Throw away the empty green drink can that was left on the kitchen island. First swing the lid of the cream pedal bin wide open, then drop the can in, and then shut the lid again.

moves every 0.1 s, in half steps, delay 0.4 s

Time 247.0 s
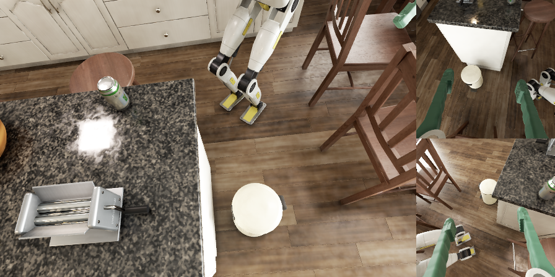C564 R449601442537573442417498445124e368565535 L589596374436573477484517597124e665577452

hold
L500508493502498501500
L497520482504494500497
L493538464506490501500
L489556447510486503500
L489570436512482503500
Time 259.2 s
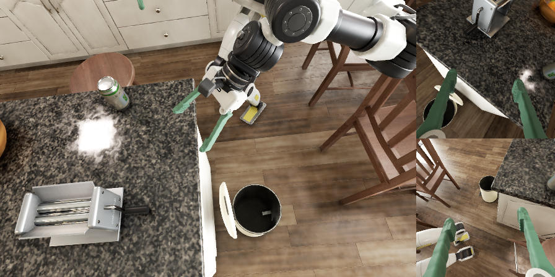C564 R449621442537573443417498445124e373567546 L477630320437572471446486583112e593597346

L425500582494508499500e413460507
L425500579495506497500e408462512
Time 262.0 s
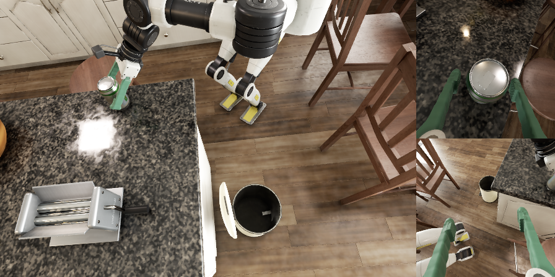C564 R449621442537573443417498445124e373566546 L404650367436572473462500592099e520587358

hold
hold
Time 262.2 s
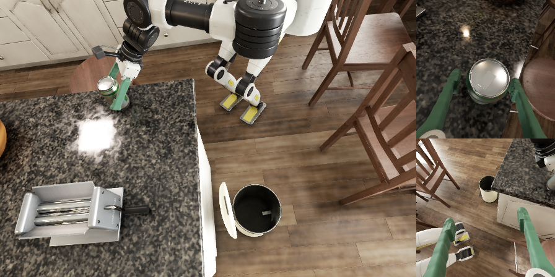C564 R449621442537573443417498445124e373566546 L404651367436572473462500592099e520587358

hold
hold
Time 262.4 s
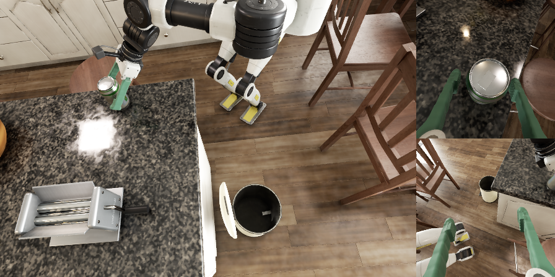C564 R449621442537573443417498445124e373566546 L404651367436572473462500592096e520587358

L500500500500500500497
hold
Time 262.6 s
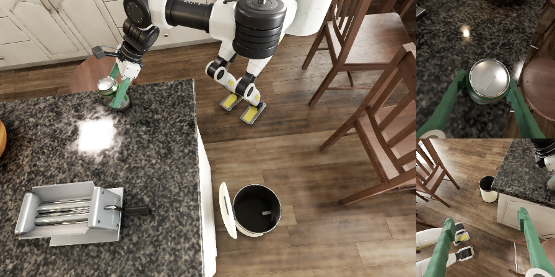C564 R449621442537573443417498445124e373566546 L404651367436572473462500592070e520587358

hold
hold
hold
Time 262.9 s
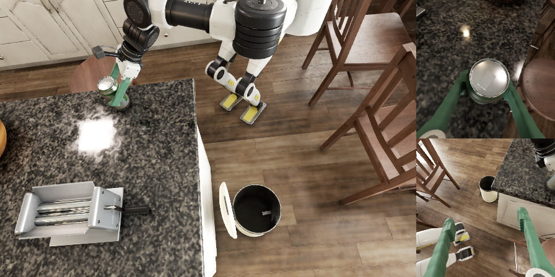C564 R449621442537573443417498445124e373566546 L404651367436572473462500592064e520587358

L500488500e502484504
L501472498
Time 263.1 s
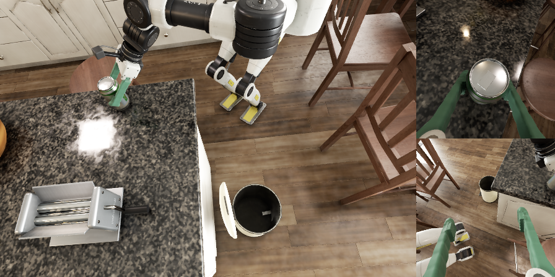C564 R449621442537573443417498445124e373566546 L404651367436572473462500592063e520587358

L506456497
L512446495
L518446489
L521450487
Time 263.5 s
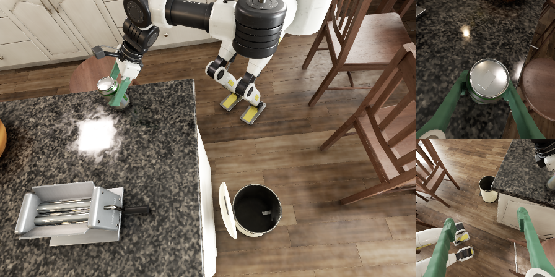C564 R449621442537573443417498445124e373566546 L404650367436572473462500592063e520586358

L519464488
L513476494
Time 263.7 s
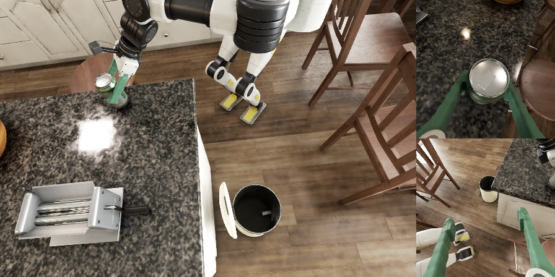C564 R449621442537573443417498445124e373566546 L404645367436572473462500592063e521583358

L506488497
hold
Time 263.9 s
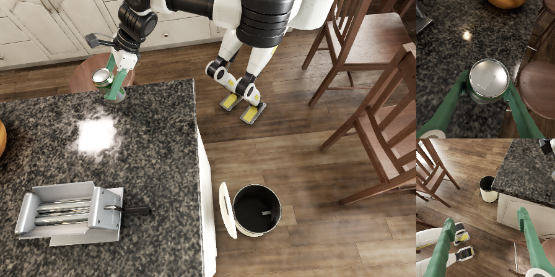C564 R449621442537573443417498445124e373566546 L406639366436572473462500592063e523580358

hold
hold
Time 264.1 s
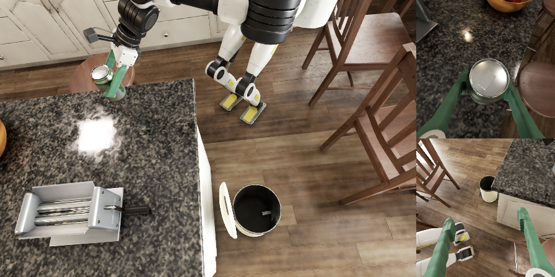C564 R449621442537573443417498445124e373566546 L408634365436572473462500592063e525578358

L514500492
L529500482
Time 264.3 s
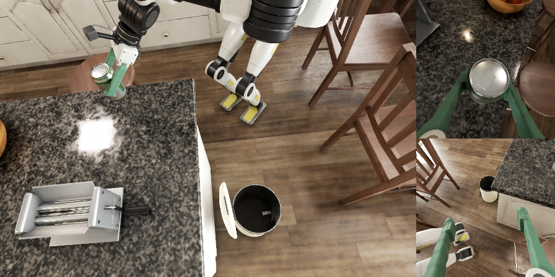C564 R449621442537573443417498445124e373566546 L409633364436572473462500592063e526577358

L548500472
L565500464
L579498455e585504468
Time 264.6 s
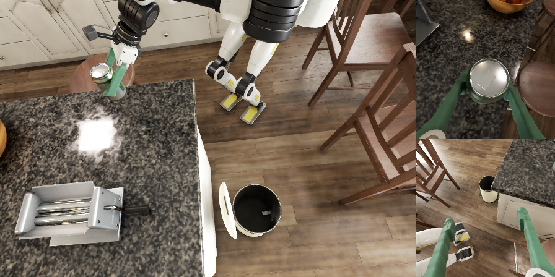C564 R449621442537573443417498445124e373566546 L409633364436572473462500592063e526577358

L589498450e599506469
L595498447e604512472
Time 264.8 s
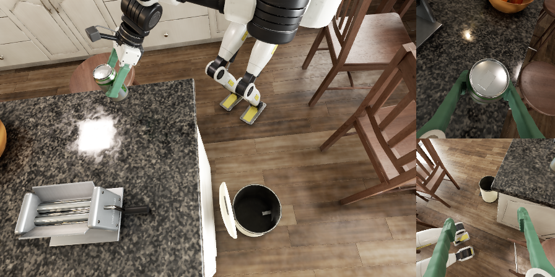C564 R449621442537573443417498445124e373566546 L412633363436572473462500592063e529577356

L596498445e608516477
L595498447501502498500e607520483
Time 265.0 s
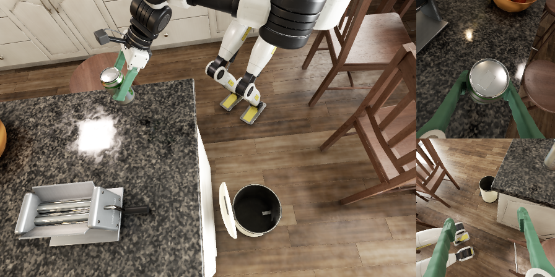C564 R449621442537573443417498445124e373566546 L417633360436572473462500592063e536578352

L593498447e604518491
L593498447
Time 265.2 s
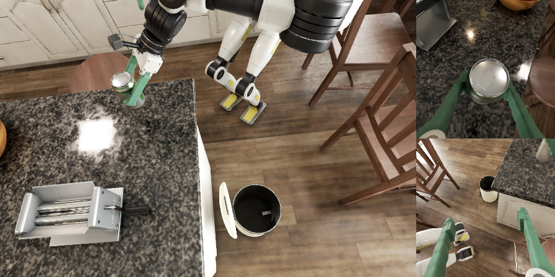C564 R449621442537573443417498445124e373567546 L429633353436572473462500592063e547579349

L595498447
L596498445
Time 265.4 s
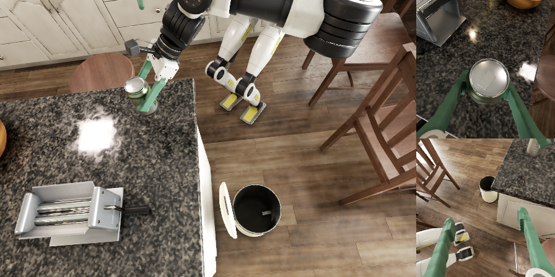C564 R449621442537573442417498445124e373567546 L440632347435572473462500592063e559581347

L595500447
L594500446e593526519
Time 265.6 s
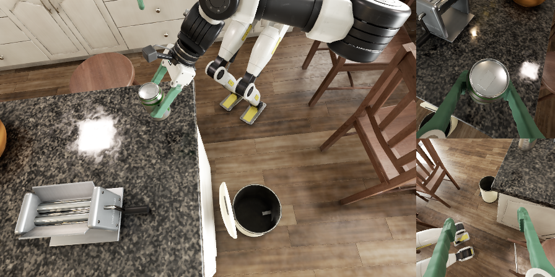C564 R449621442537573442417498445124e373567546 L448632343435572474462500593063e571583345

L594502446500500500500e589520526
L593508447
